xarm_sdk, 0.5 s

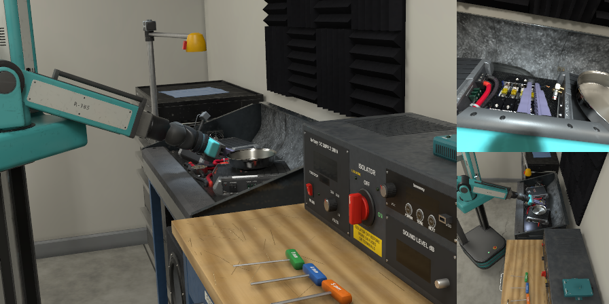R 483 594 853, 62 66 -43, 73 -69 0, 8. Camera 1457 -1221 1340, -49 84 -22, 87 49 -5
arm.set_servo_cartesian([483.4, 594.1, 853.3, -179.5, -64.8, 46.1])
arm.set_gripper_position(53)

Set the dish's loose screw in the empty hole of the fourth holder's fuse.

arm.set_servo_cartesian([482.5, 594.9, 850.3, -179.5, -64.3, 46.2])
arm.set_gripper_position(153)
